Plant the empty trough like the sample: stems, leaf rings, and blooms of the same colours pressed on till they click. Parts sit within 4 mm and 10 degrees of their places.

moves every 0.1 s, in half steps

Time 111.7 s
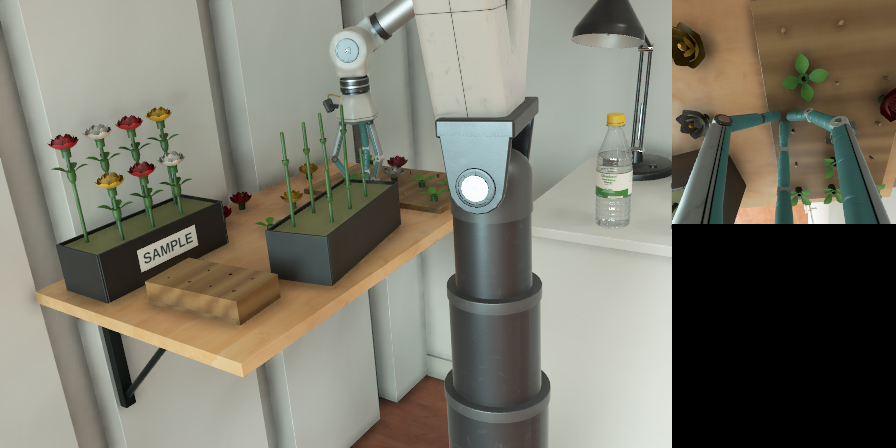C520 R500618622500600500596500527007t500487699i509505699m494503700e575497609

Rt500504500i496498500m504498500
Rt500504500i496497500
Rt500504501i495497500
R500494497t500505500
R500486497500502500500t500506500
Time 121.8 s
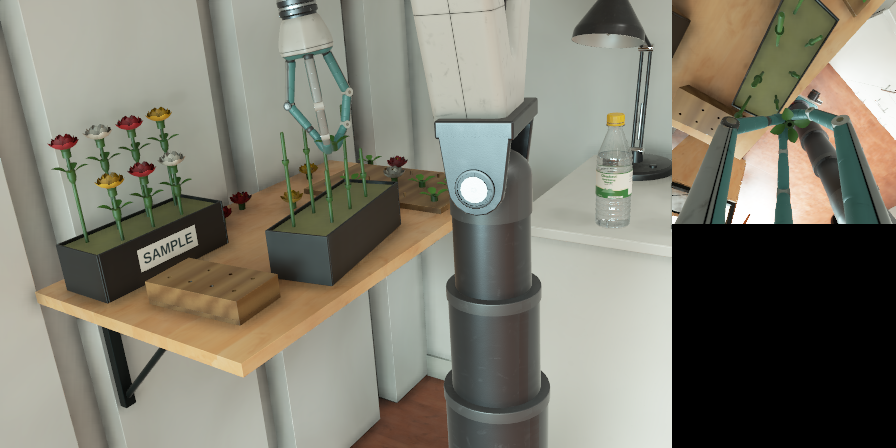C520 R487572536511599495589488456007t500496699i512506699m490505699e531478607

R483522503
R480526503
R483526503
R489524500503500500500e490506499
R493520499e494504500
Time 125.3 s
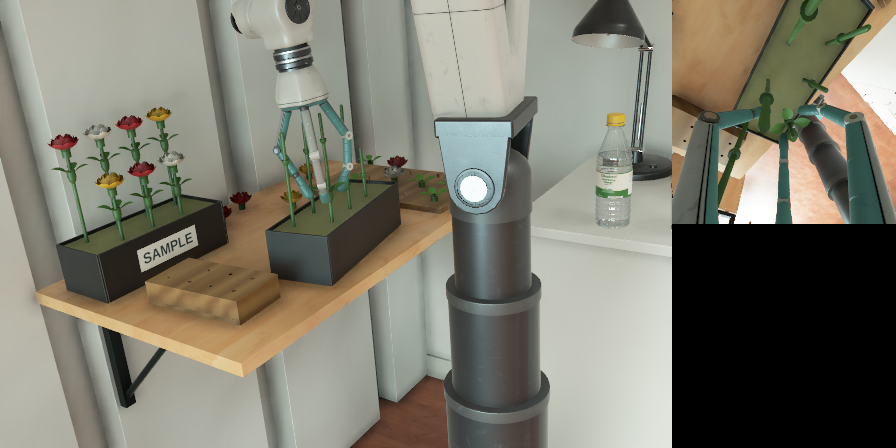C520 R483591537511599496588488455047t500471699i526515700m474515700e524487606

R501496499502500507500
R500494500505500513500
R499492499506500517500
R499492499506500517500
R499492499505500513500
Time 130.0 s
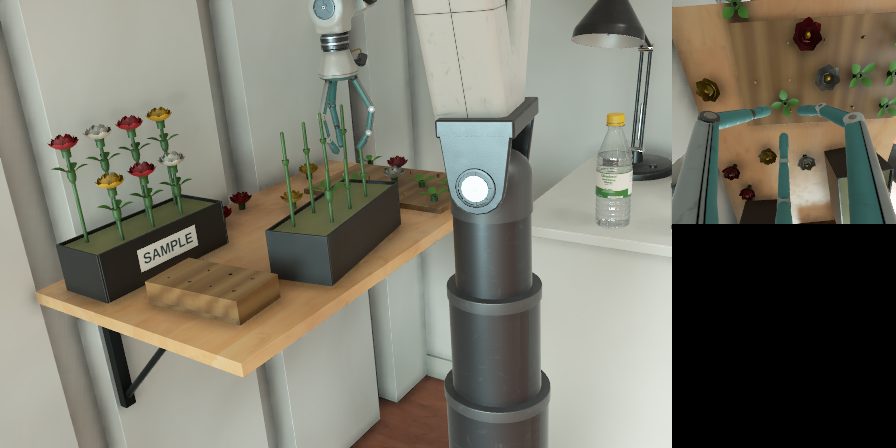C520 R493600638500600499530499405046t500471699i525515700m474515700e571492610

R505564527504514501500e475522503
R503536511
hold
hold
hold
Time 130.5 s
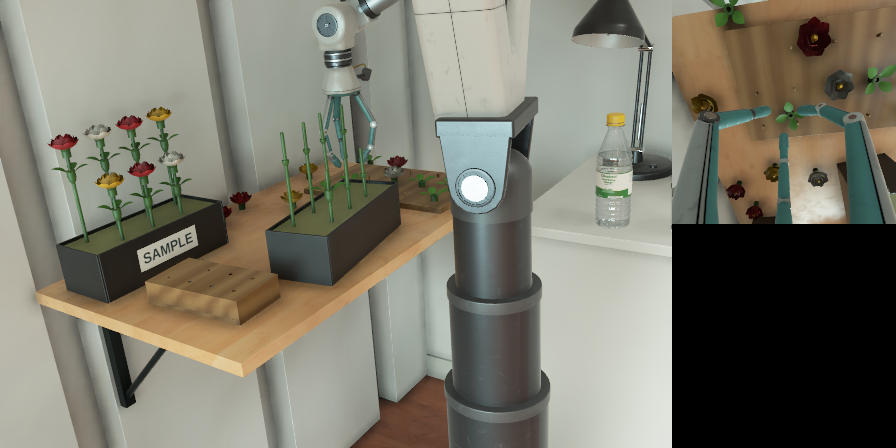C520 R493607641500600500526500403046t500471699i525515700m474515700e568495611

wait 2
R500504494
R500512494
R500528494
R500540494
R501546496499500499500
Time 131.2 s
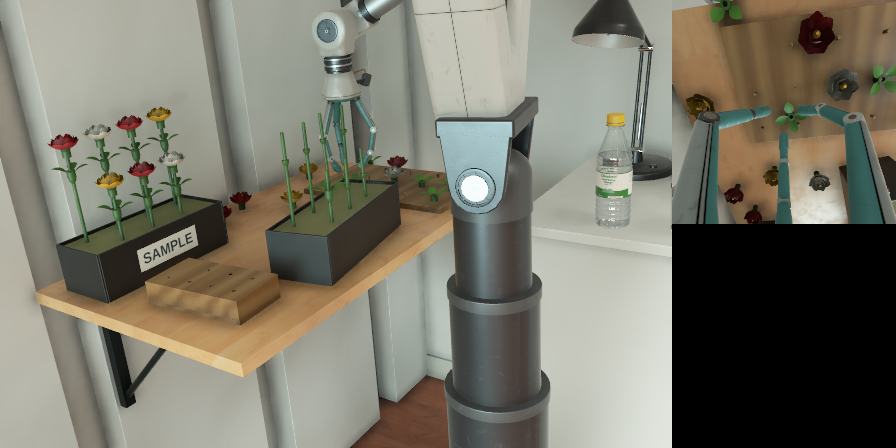C520 R493611641500600500526500403046t500471699i525515700m474515700e567496611

R500542497
R501534496
R501524496t500502501i497498500m503498500
R503514494t500504501i495497500m505497500
R503506494t500505500
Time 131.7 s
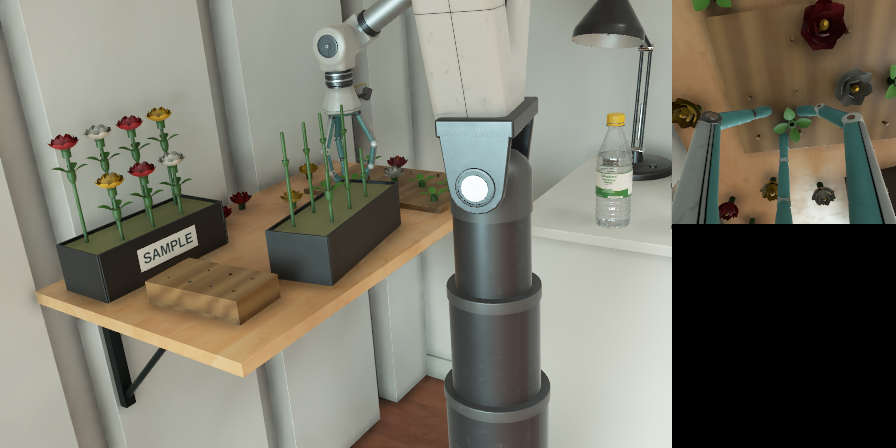C520 R493618641501600500526499403041t500473700i523513700m477513700e564498611

R501502493t500506500i495497500m505497500
R503498491t500506500i495497500m505497500
R501496490t500506500i495497500m505497500
R503496491t500506500i495497500m505497500
R503496491t500506500i495497500m505497500
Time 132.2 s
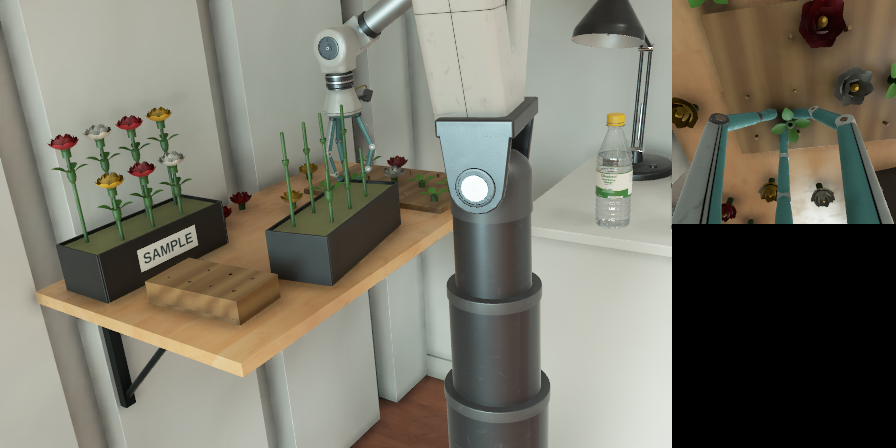C520 R493618640501600500526500403023t500482700i515509700m484509700e564498611

R503496491t500506500i495497500m505497500
Rt500506500i495497500m505497500
Rt500506500i499500500m501500500
Rt500506499
Rt500506499
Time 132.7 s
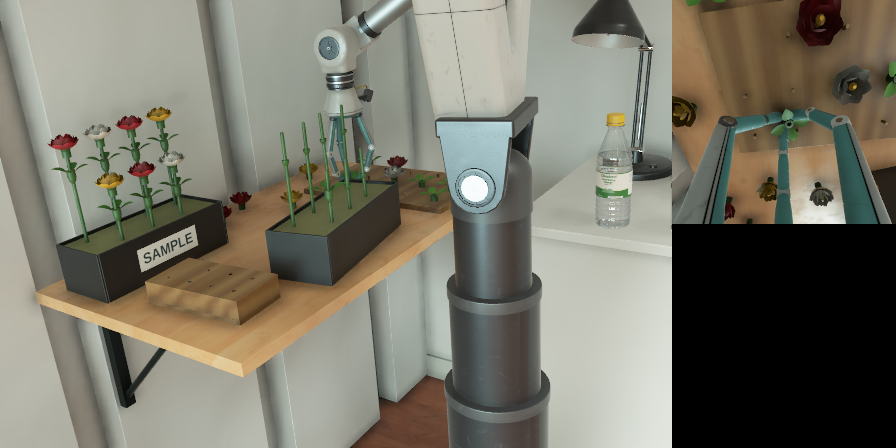C520 R493618639500600500526500403012t500492700i513507700m487507700e564498611

Rt500501500i496498499m504499499
Rt500502499i493496498m507497498
hold
hold
R501486496i494498498
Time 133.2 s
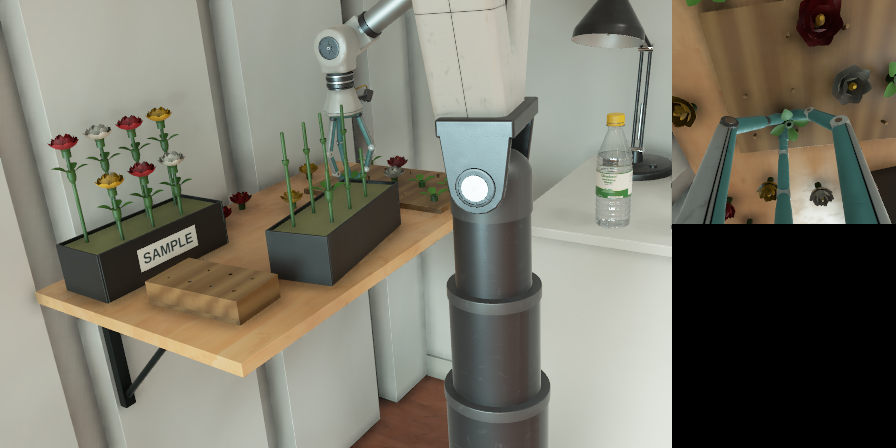C520 R493618639501600500526500403008t500495699i512505700m488506700e564498611

R501472496
R501448493500498500500
R501426484500494500500
R501402465499486499500
R502388443499480499500
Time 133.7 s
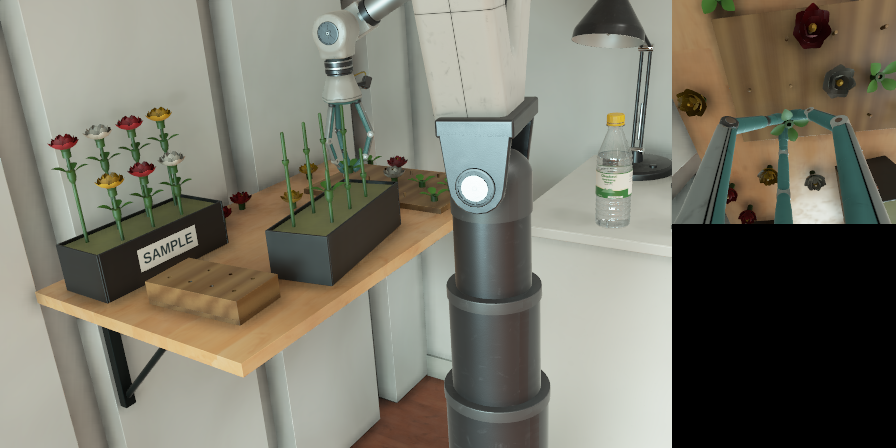C520 R493609638500600500528500404008t500495699i512505700m488506700e569496611

R504380424497476497500
R504380409497476497500
R504384401498474496500
R504388395498474496500
R503392392497474494500t500501500
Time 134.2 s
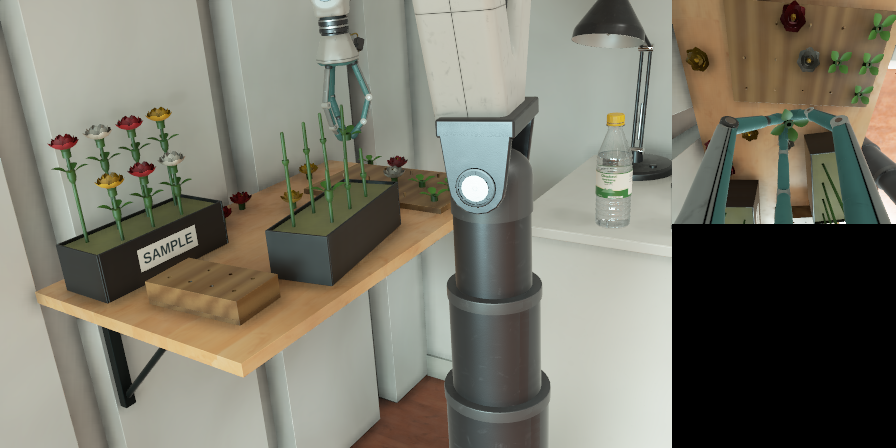C520 R494587621502600499544498410008t500495699i512505700m488506700e578492609

R503394390496474496500i494499498
R505398385496474496500
R505402383496472496500e503482497
R503406378496472496500e496480502
R504412374496474496500e484474502
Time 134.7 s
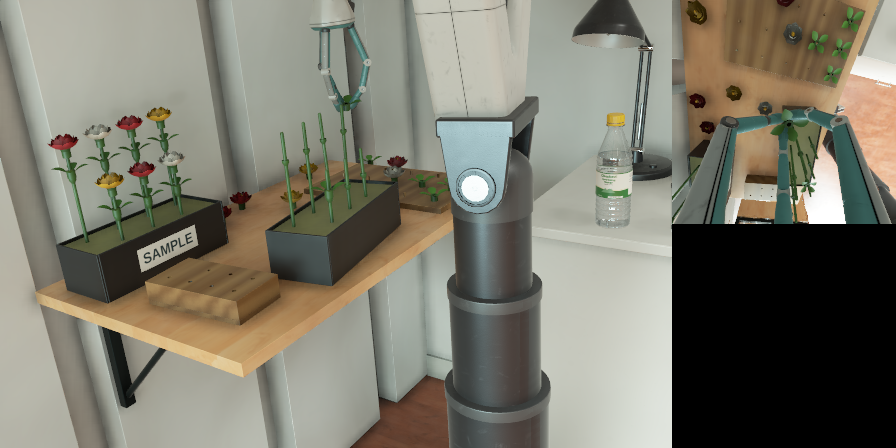C520 R494567600504600498559495420008t500495699i511506700m488506700e579489608

R504420371496474496500
R506426367496474496500
R506436361496474496500
R506450358494474497500
R506474356494474497500
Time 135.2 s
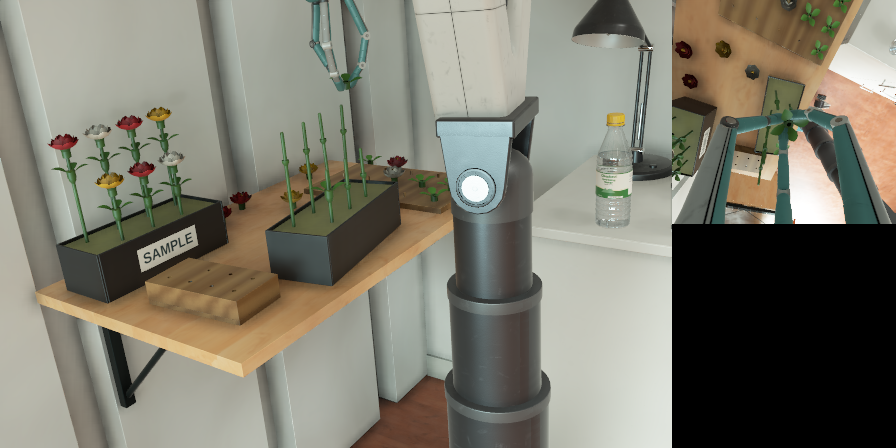C520 R495554574507600496572493431008t500495699i511506700m488506700e571484610

R506504358494474497500
R506544373494474497500e428488503
R504580395494474497500e431502503
R503602425494474497500e448518505
R503608450496478499500e462528505
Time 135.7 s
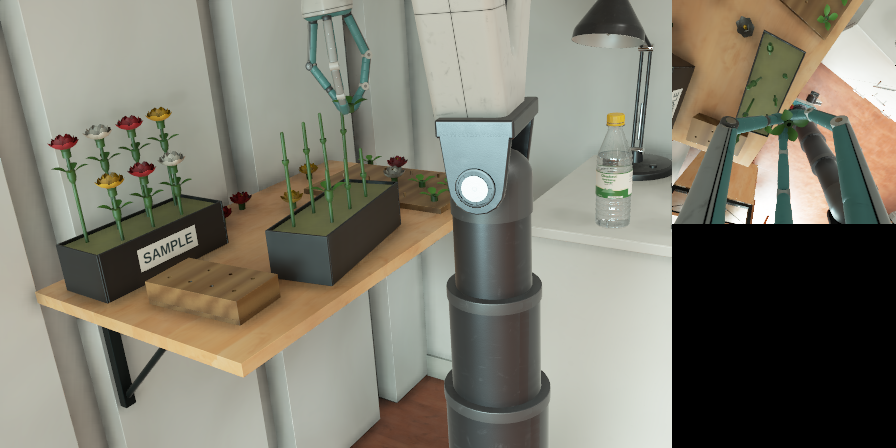C520 R495562552510599495583489445008t500495699i511506700m488506700e556481611

R504592473494482500500m507499497e482530502
R503568486497488500500
R501540493i494498498m507499498
R501520496499496501500
R501506496
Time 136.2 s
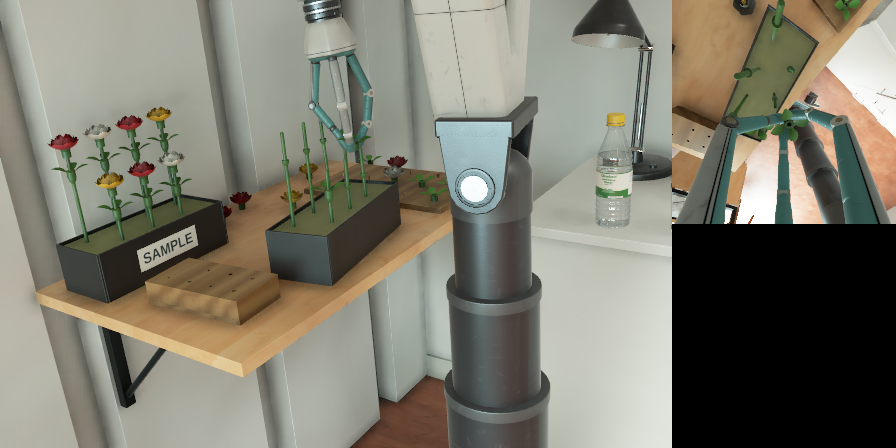C520 R496575548511599494587488453008t500495699i512506700m488506699e551485611

hold
hold
Rm506498498
R500498497
R497498500501500499500
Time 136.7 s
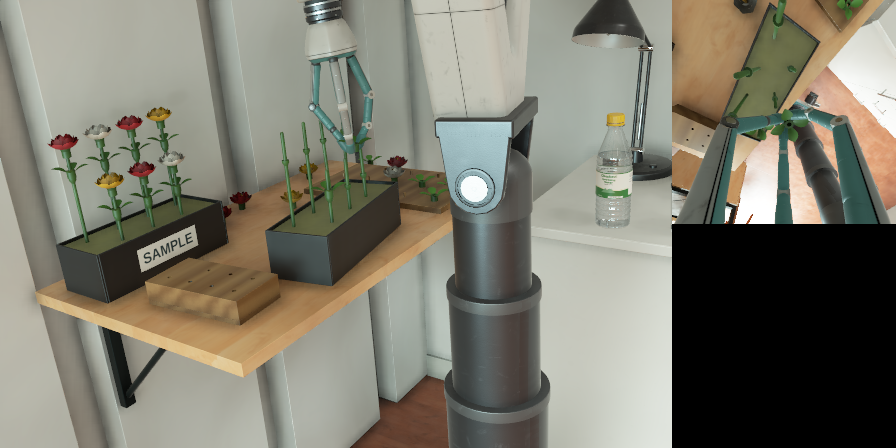C520 R496576548510599493588488453008t500495699i512506700m488506700e552485611

R492500503500500497500m506499498
R485502507498502493500
R480506512498502490500
R478508515497502489500
R479508513497500489500
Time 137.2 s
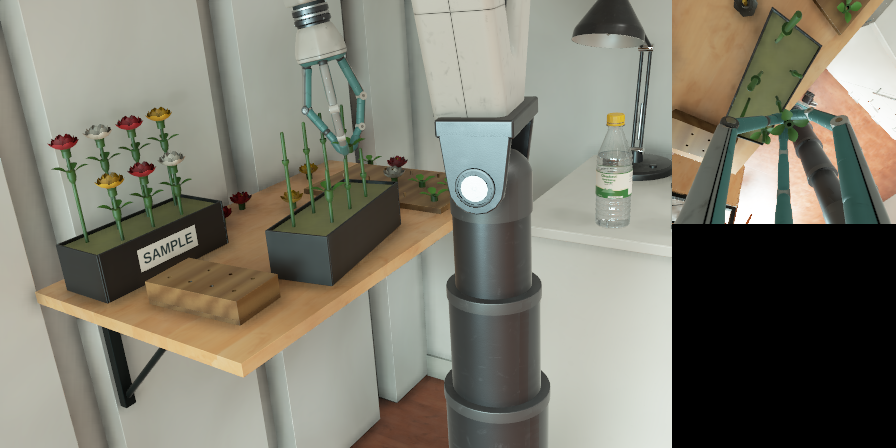C520 R493577551515598492586483453008t500495699i512505700m488506699e548485611

R483510509497500492500
R489510506498500493500
R493512502
R497512500
R500512497
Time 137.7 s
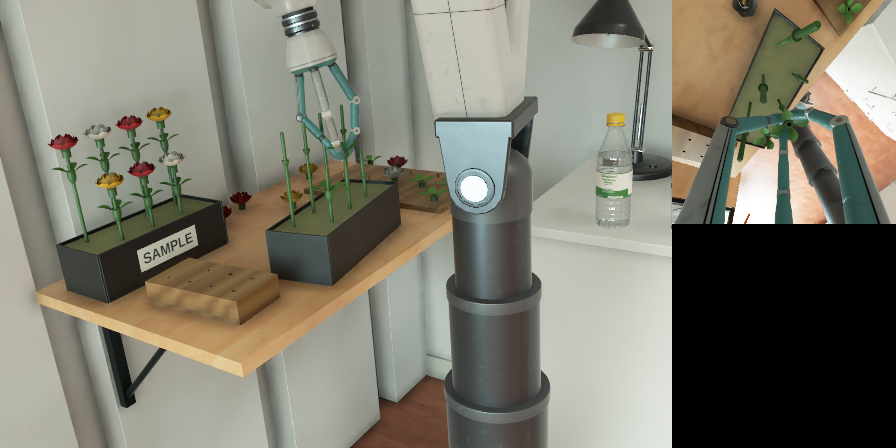C520 R491579552519598491586479453008t500495699i512505700m488506699e545486611

R500512497
hold
hold
hold
hold
R503504497
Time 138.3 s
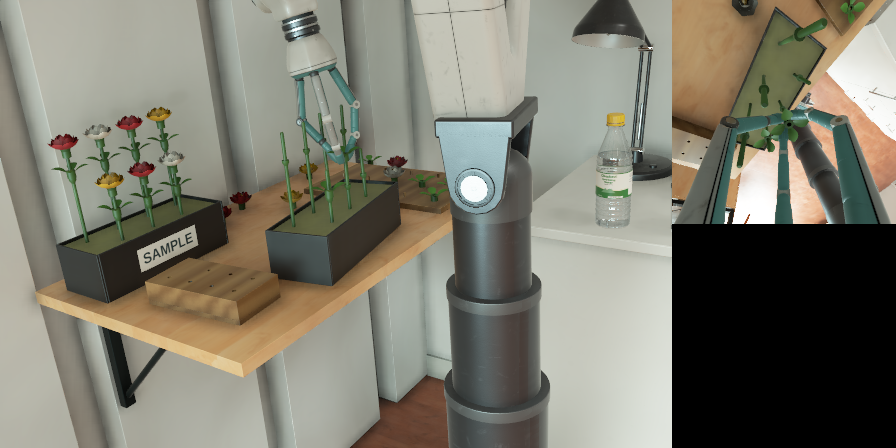C520 R491581552519598491586479453008t500495699i512505700m488506699e544487611

R503510497
R503522497
R503532497
R503540497
R503542497500500503500
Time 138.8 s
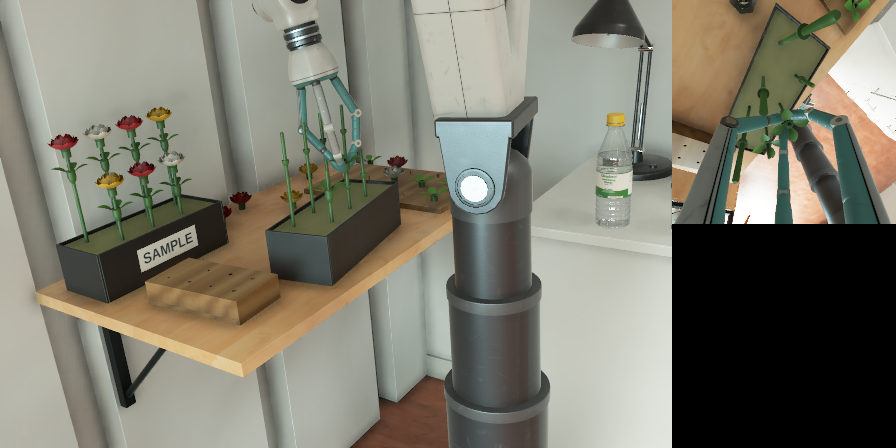C520 R491585552519598491586479453008t500495699i512505700m488506699e544489611

R501536499
R503528497i495499499m504499499
Ri498500500m502500500
R500506497t500499500i501500500m499500500
Rt500498500i501501500m499501500
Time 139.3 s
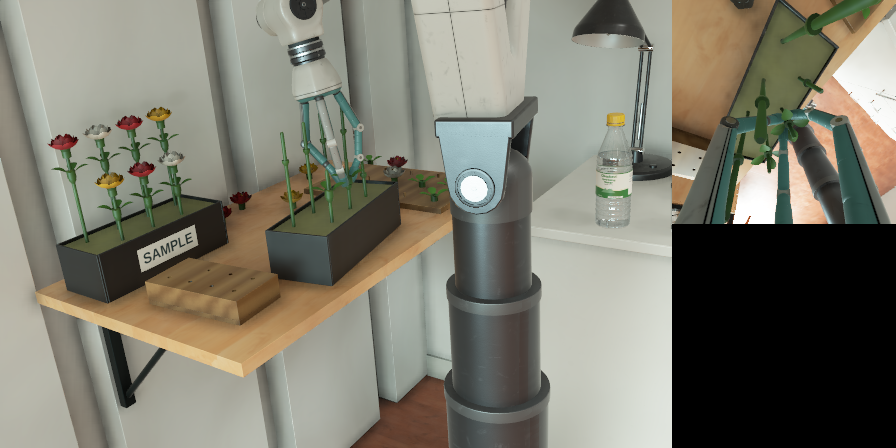C520 R491591552518598491586480453009t500495699i512506700m488506700e543491611

Rt500497500i502501500m498501500
Rt500497500i502501500
Rt500493500i504503499m495503499
Rt500486500i508505499m491506499
Rt500482501i512508500m488508500
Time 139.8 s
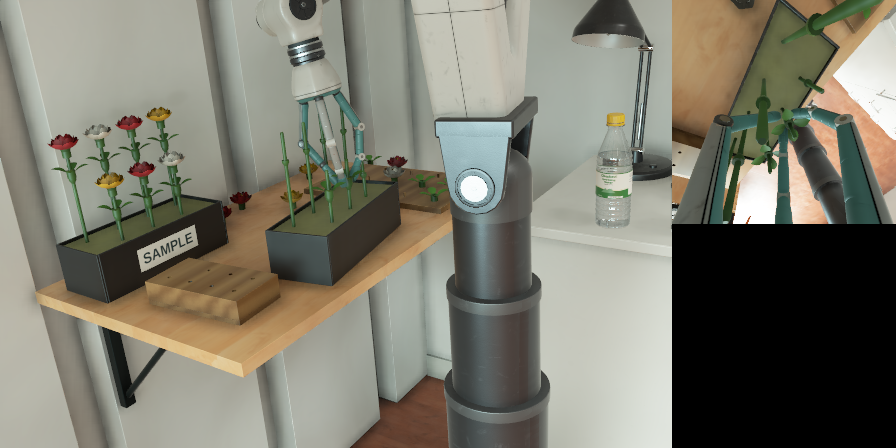C520 R491591552518598491586480453024t500485699i517509699m482509699e543491611

Rt500486500m490506500
Ri504503500m496503500
hold
Rt500499500m501500500
R501498496501500501500
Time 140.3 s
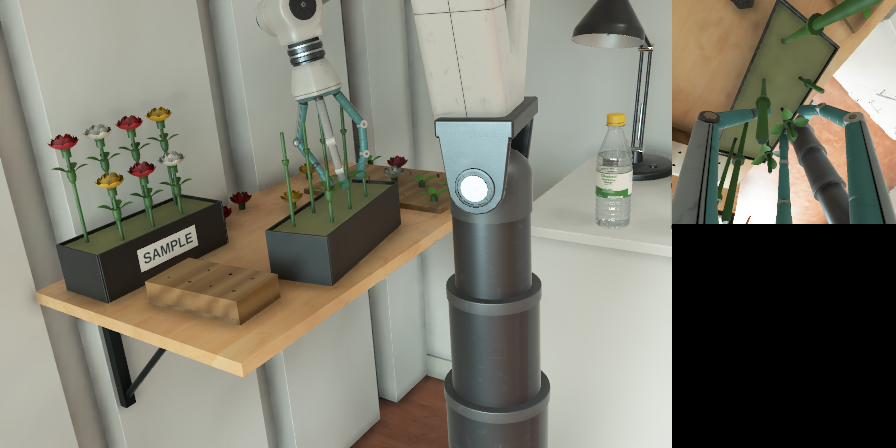C520 R491591552518598491586480453047t500471699i526515699m473515699e543491611

R501498496503500506500e513494501
R500496497507500513500e520488502
R500494497509500520500
R501494499512500522500
R501494499512500525500
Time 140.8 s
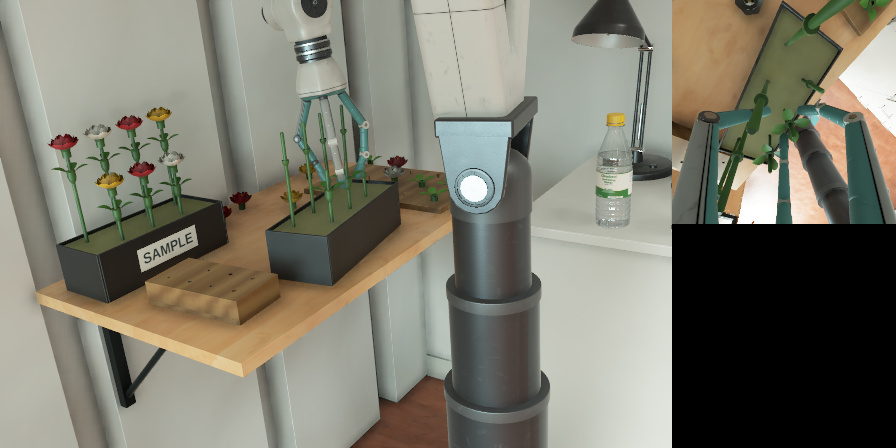C520 R491591552510599495587489452046t500471699i526515699m474515699e546489611

R500494497510500521500
R500494497507500515500
R500494497
R500494497
R500492497501500501500
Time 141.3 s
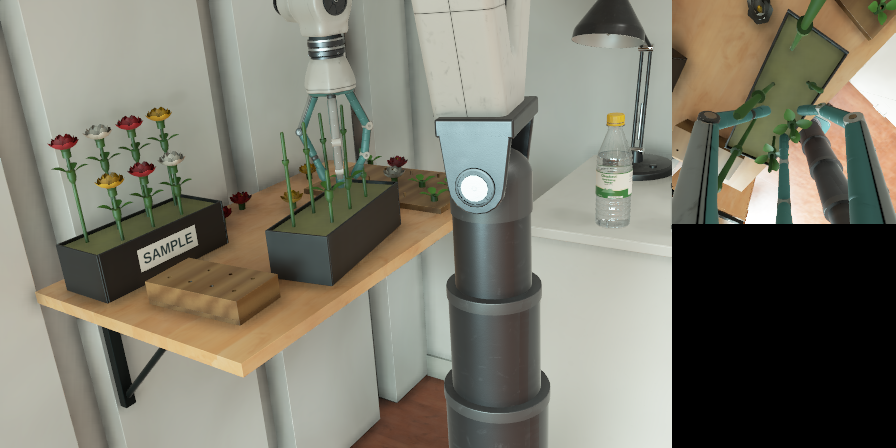C520 R490590553500600500588500452046t500471699i526515699m474515699e550489611

hold
R501494496
hold
hold
hold
R501486496
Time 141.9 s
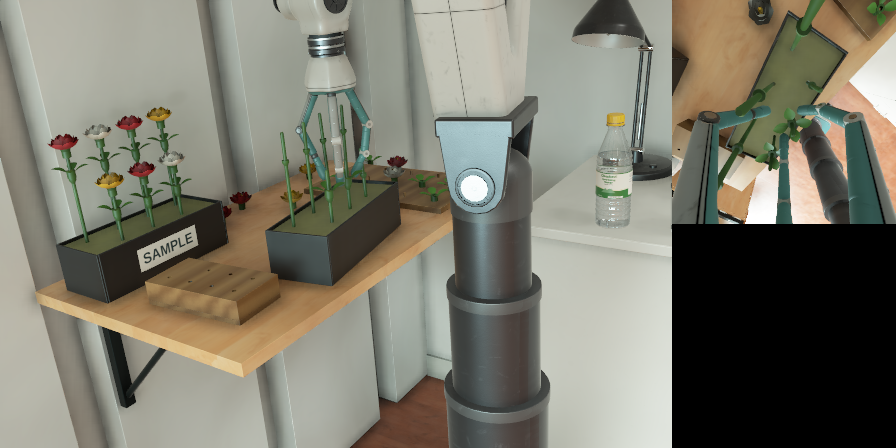C520 R490589553500600500588500452046t500471699i526515699m474515699e550489611

R501470496
R500446497
R501422499
R500392497
R503370500500502500500e544462498
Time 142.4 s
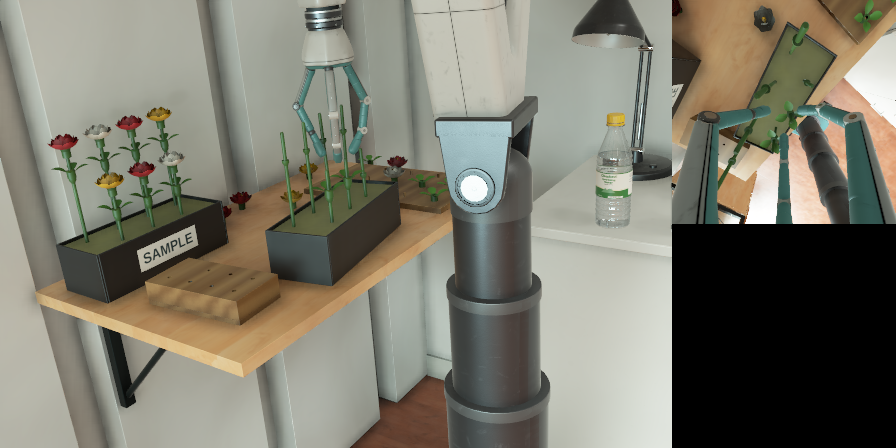C520 R490579553500600500588500452046t500471699i526515699m474515699e553486611

R511360508e556462496
R522366521500504500500
R542400540500506500500
R558440561500506500500
R572494578501506499500
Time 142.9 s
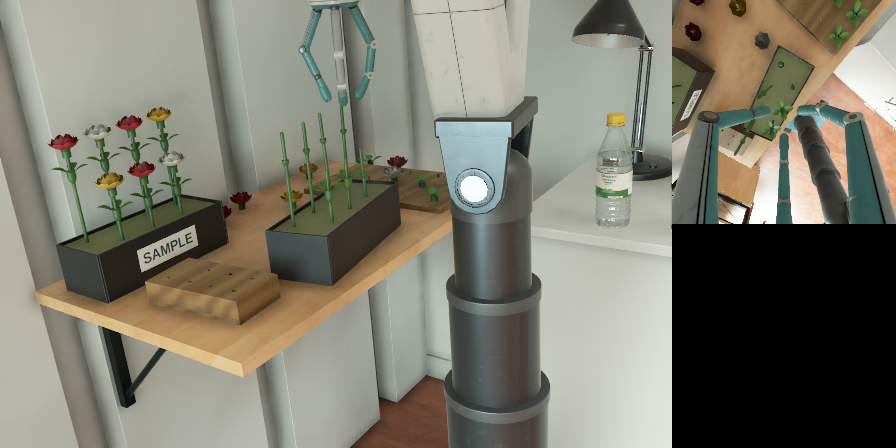C520 R496556560499600500586501449046t500471699i526515699m474515699e567482610

R580534590501506499500
R581568592501508499500
R581586589501508499500
R577598585501508499500
R575604581501508499500e619560442
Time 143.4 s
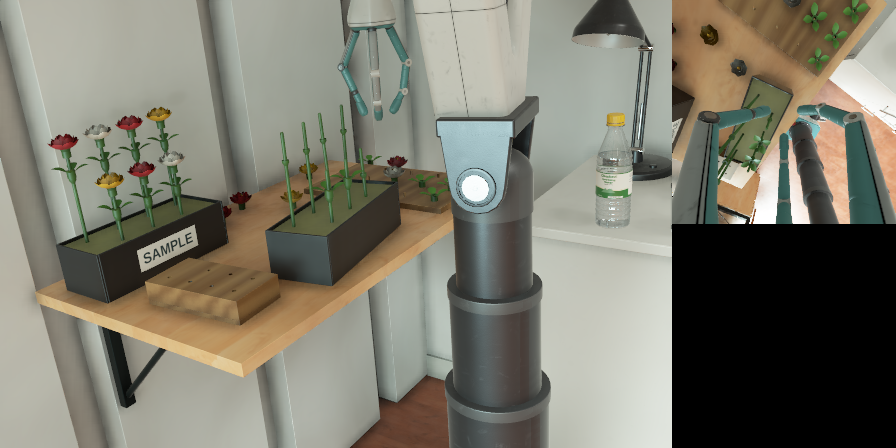C520 R511570578500600500583500445046t500471699i526515699m474515699e594494604

R572608578e604548444
R569612575501508501500e591542443
R568614574e578530447
R567616572501508501500e563520455
R562612568e546518464
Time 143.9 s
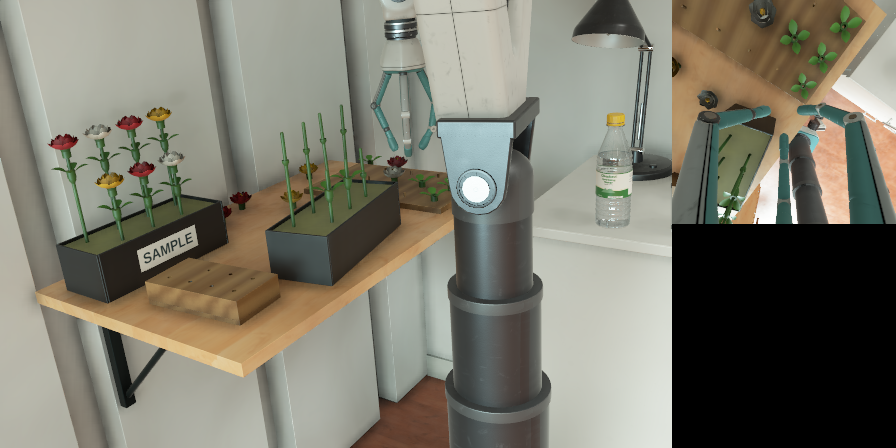C520 R524593593500600499581500441046t500471699i526515699m474515699e610501594

R558604561501506499500
R545582549503506500500
R532558533
R517532519
hold
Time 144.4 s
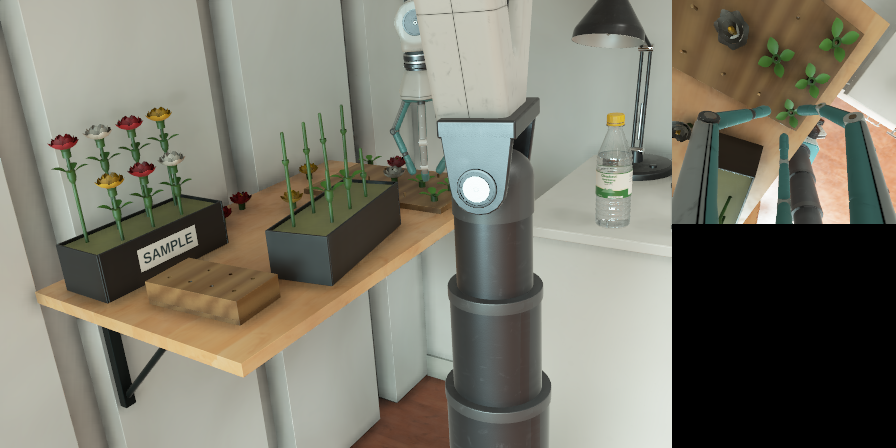C520 R532606601500600500579500439046t500471699i526515699m474515699e614502591

R503504500500500500500
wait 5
R499496499
hold
hold
R499504499e494488506
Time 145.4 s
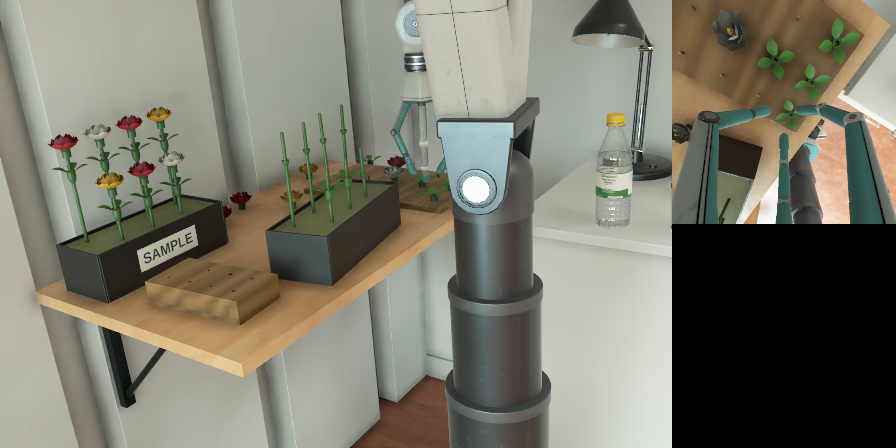C520 R532607602500600500579500439046t500471699i526515699m474515699e614502591

R499512499e487484510
R499528499e479482516
R500542497e478486517
R500546497e472486520
R500544497e474488519
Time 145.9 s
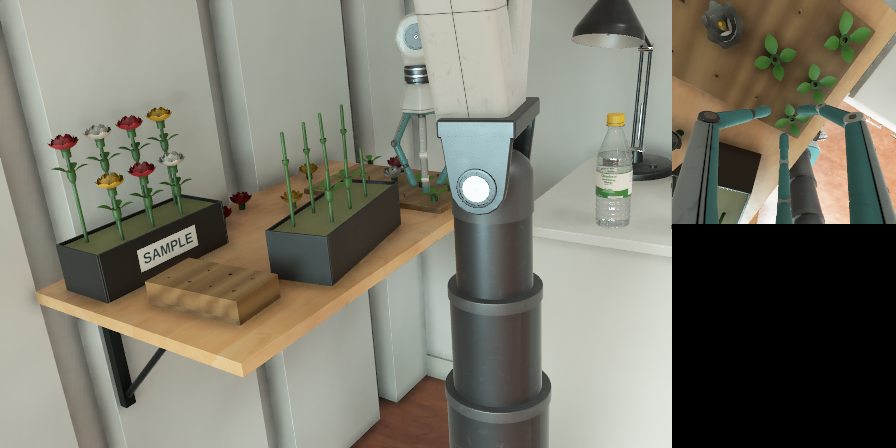C520 R531613602500600500579500439046t500471699i526515699m474515699e610499594

R500534497e475486517
R500526497t500502500i498499500m502499500e485494510
R501516496t500504500i496498500m504498500e492496506
R503506494i496498500
Rt500504500i496498500m504498500
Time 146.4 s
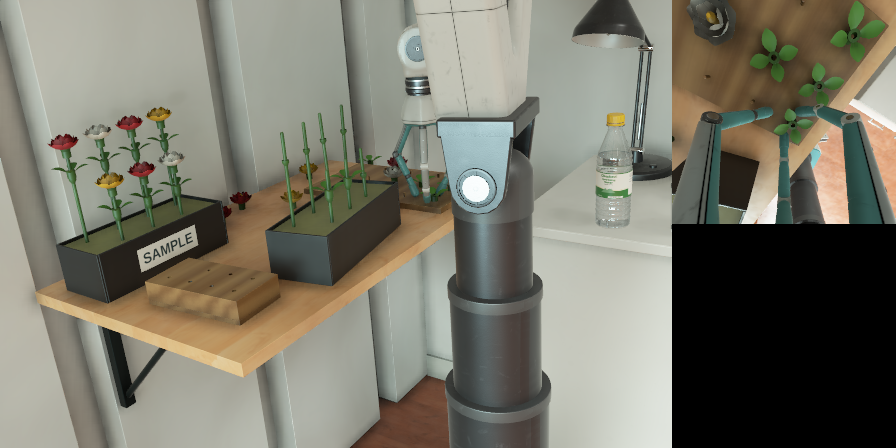C520 R532618602500600500579500439038t500475699i522513699m477513699e607498596

R506498494t500504500i496498500m504498500
R506498494t500504500i496498500m504498500
R506498494t500504500i496498500m503498500
R504498493t500504500i496498500m503498500
R504498493t500504500i496498500m503498500
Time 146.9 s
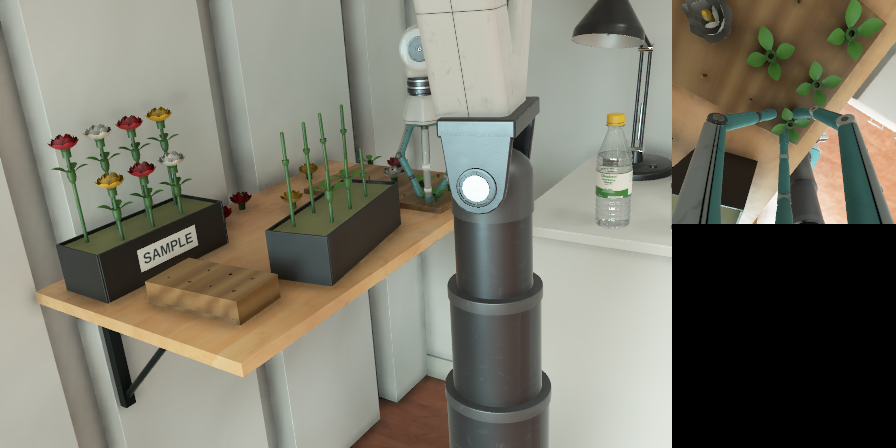C520 R532618601500600500579500439025t500481699i516509699m483510699e608498596

Rt500504500i496497500m503498500
Rt500504500i496497500m503498500
Rt500504500i496497500m504498500
Rt500504500i496498500m504498500
Rt500504500i499500500m500500501
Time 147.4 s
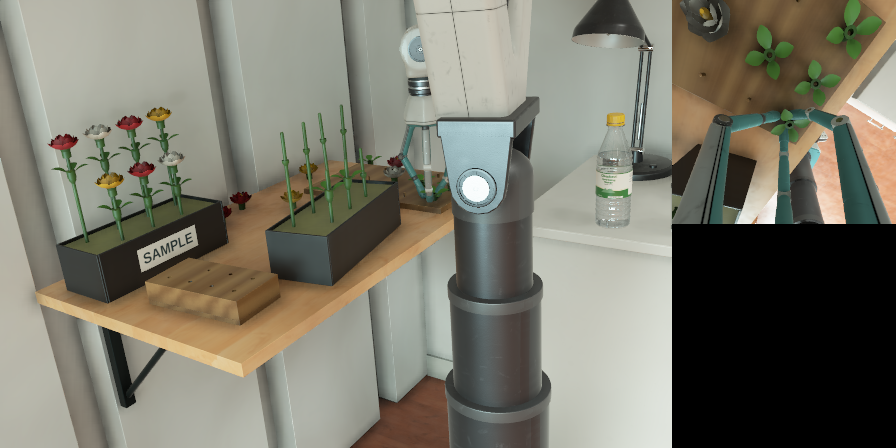C520 R533618601500600500579500439015t500488699i512506700m486508700e608498596

Rt500504501m499500500
Rt500504501
Rt500505500
Rt500506500
Rt500503499i495498499m505498499
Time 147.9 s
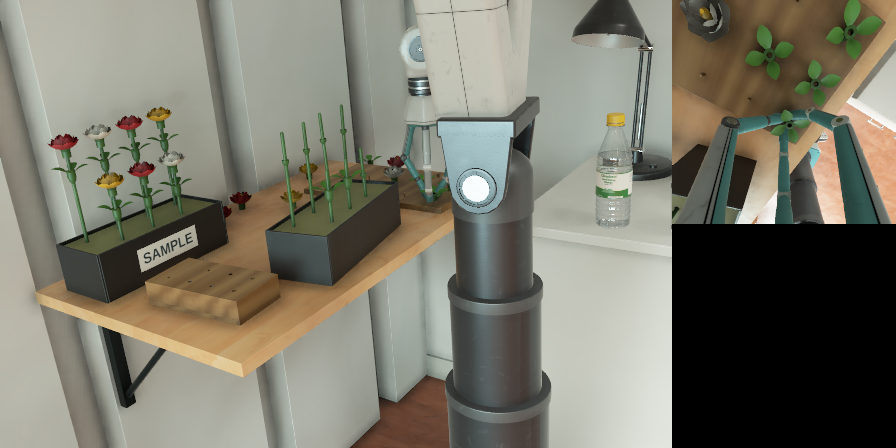C520 R533618601500600500579500439011t500496700i512507700m485508700e608498596

Rt500502498i494497498m505497498
R500496497t500502498i493496498m507496498
R500486497
R500472497t500502500
R500450497m505498499
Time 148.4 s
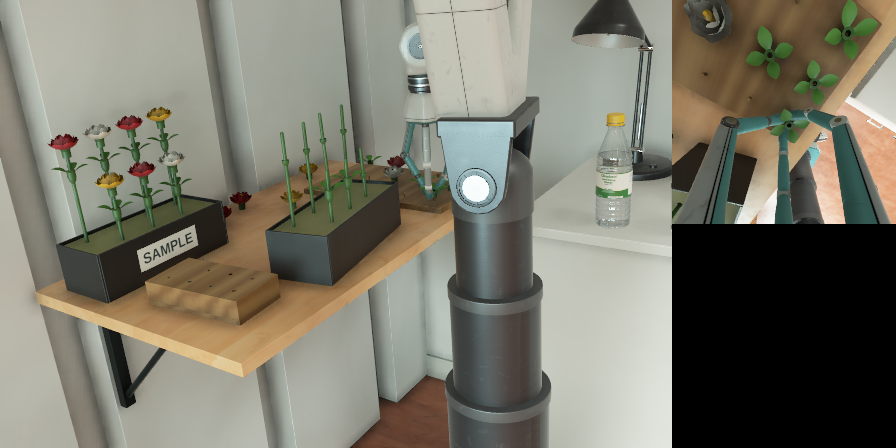C520 R533616601500600500579500439007t500496698i510505700m487506699e609498595

R498428496i494498498
R494404489499500499500e536502474
R485386478497498497500e528502480
R469380460497494494500e507504496
R455384440496492493500
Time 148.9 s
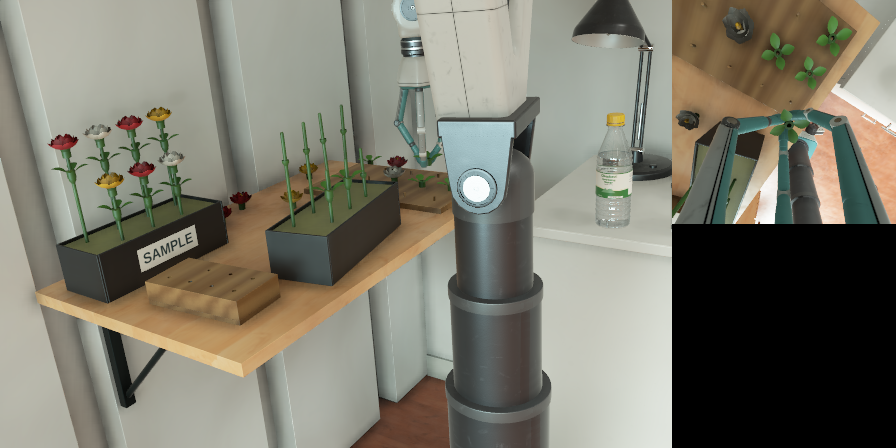C520 R530597597501600499580499440007t500496699i510505700m487506699e614498592

R442392425496490493500
R433402414494490494500
R426412407494490494500
R423420401493490493500
R419430397493492493500
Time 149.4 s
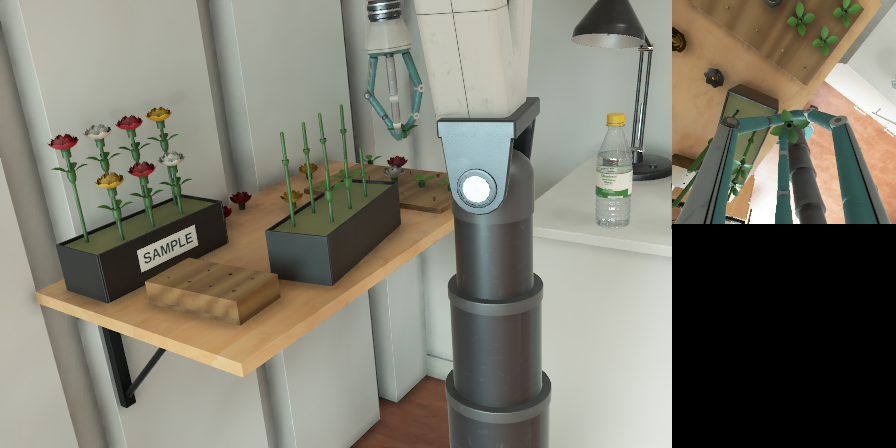C520 R517579581505600496583493445007t500496699i510505700m487506699e601496600

R417440396491492495500
R422460397493492496500
R429478407494492497500
R449500429
R469514454496496499500
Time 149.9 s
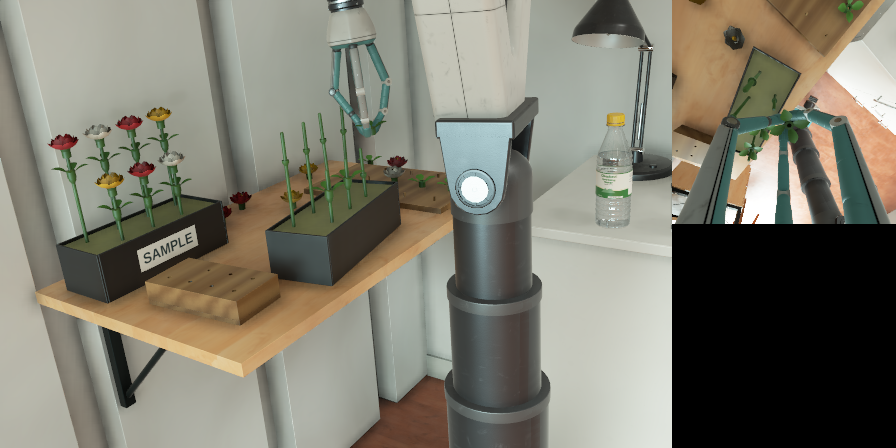C520 R503574564508599492586489450007t500496699i510505700m487506699e576493609

R487516476
R497510489
Re503492500
hold
hold
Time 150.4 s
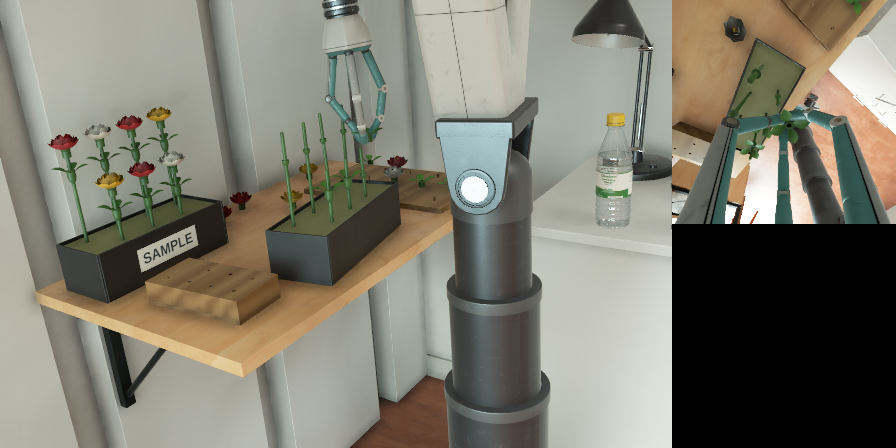C520 R502576562508599491586488451007t500496699i510505700m487506699e572493610

hold
hold
R499498501
R494500506
R489502512503498500500
R486506517504498501500
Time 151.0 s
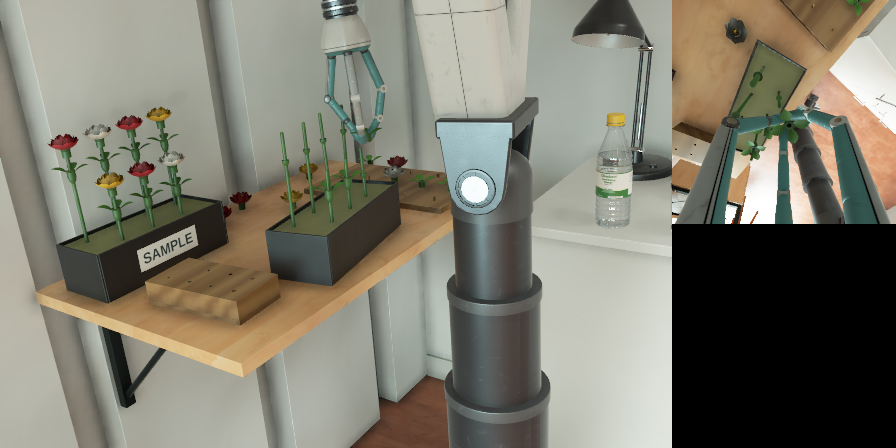C520 R501576563508599491586488451007t500496699i510505700m487506699e572492610

R485506519
R486508517
R490508513503498503500t500503499i495499499m505499499
R492510509
R496512504
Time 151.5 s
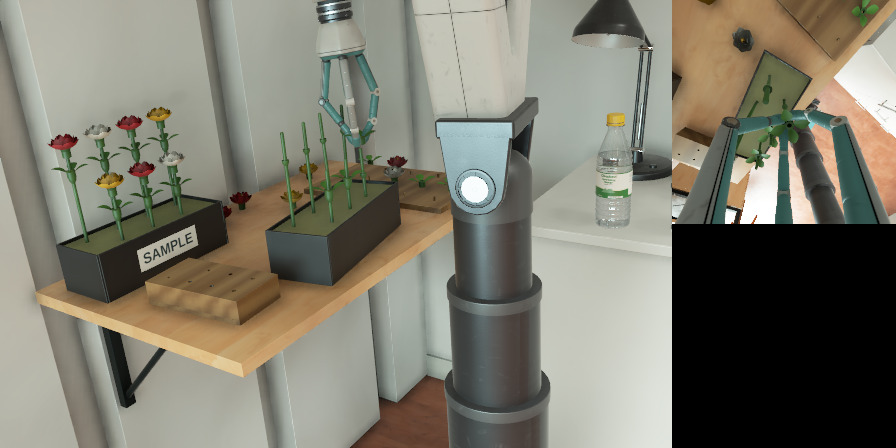C520 R498578567507599493587490452007t500497698i511506700m487507700e571493610

R497512500
R500512497
R500510497
hold
R500502497
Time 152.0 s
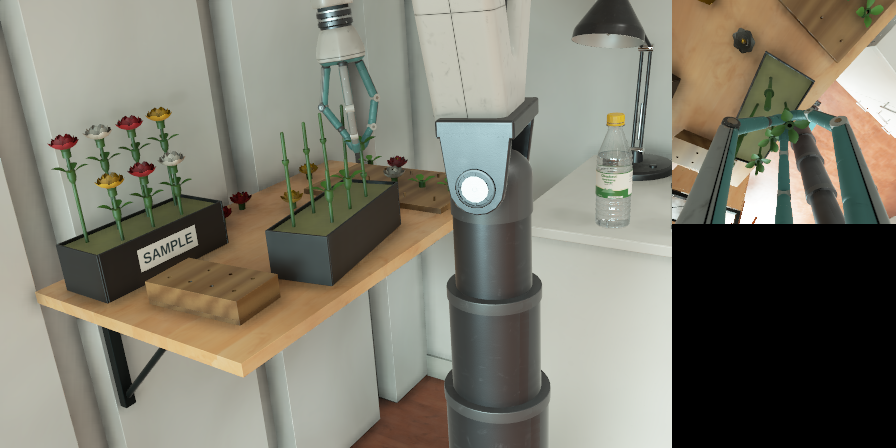C520 R498581567507600493587491452007t500497698i511506700m487507700e571493610

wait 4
R501498496
R503498497
hold
R503498497
hold
R501498496
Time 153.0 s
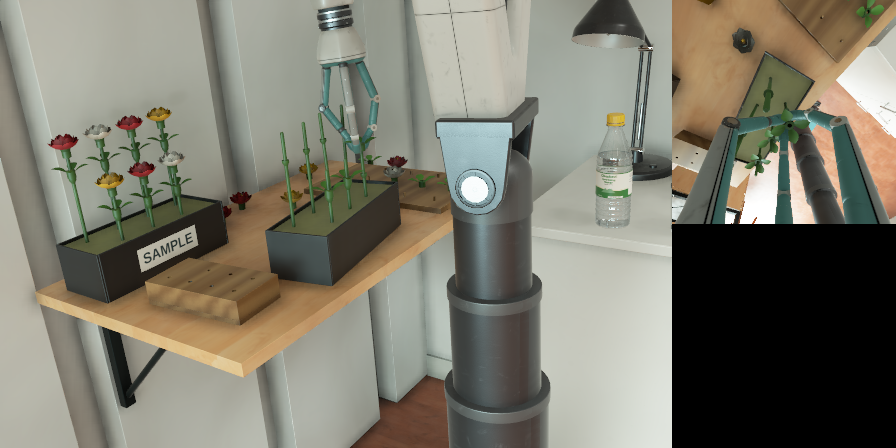C520 R498581567507600493587491452007t500497698i511506700m487507700e571493610

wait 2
R501504496
R501510496501500499500
R503522497e499500501
R503532497
R503540497
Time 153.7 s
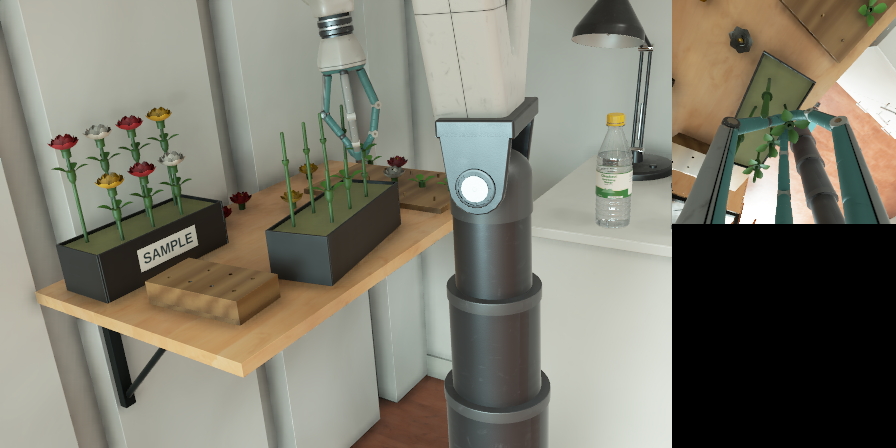C520 R498585567508600494587490452007t500497698i511506700m487507700e570493610

R501542496
R503536497
R501528496499500499500t500501500i496498499m504499499
Ri499499500m501500500
Rt500499500i501500500m499500500
